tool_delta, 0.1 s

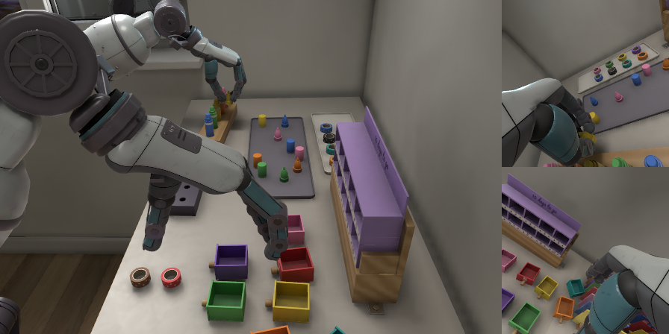R -61 326 346, 0 100 0, 100 0 -2, 119, tips 21 -14 152, 30 130 154, 6 130 155. L -84 440 1046, 6 100 2, -98 6 -20, 7, tips 21 -44 153, 33 -72 154, 9 -72 155. Base. Camera 554, -2 55 84, 100 4 0

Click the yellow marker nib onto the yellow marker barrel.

R500501501500500500500 L483519480499500500493t500493498i499503499m500505498 B500500500
